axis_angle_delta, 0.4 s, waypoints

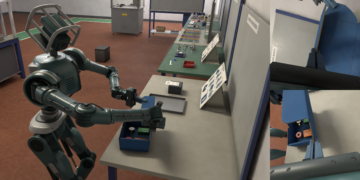R 589 -165 198, -6 65 -76, 100 1 -8, 2. L 534 36 240, 90 -43 -3, -4 -1 -100, 2. Base. Camera 606 -1228 903, -9 90 -42, 99 11 1

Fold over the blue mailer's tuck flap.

right position: 0.0 0.0 0.0; rotation: -0.13 0.83 0.54 0.4; gripper: 0.0
left position: 0.1 0.2 0.8; rotation: -0.02 1.00 0.04 13.7; gripper: 0.0
base: 0.0 0.0 0.0
